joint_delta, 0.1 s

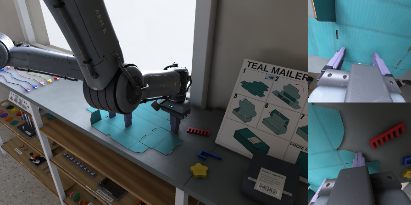R joints 9 4 -11 67 -20 -75 32, 454 -190 13, 0 -1 -100, -4 -100 1, 0. L joints 2 -6 -33 71 16 -76 15, 370 15 15, 0 0 -100, -5 -100 0, 84. Torso joints 708. Base. Camera -153 -593 565, 66 54 -52, 63 -78 -2

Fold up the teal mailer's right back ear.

R492496507524494483501500 L498498506486495514499500 T499 B500500500
